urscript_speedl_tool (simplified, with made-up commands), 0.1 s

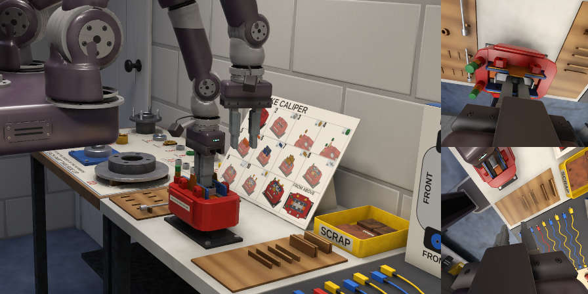R 59 301 1217, 1 100 0, 98 -1 22, 28. L -22 437 1380, 0 100 0, 54 0 -84, 13. Base. Camera 557, 1 25 97, 100 -4 0

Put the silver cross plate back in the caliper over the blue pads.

right: speedl(in_tool([0.000, 0.000, 0.000, 0.00, 0.00, 0.00]), a=5)
right: rq_move(179)
left: speedl(in_tool([0.000, 0.004, 0.001, 0.00, 0.00, 0.00]), a=5)
left: rq_move(178)
set_base([0.000, 0.000, 0.00])
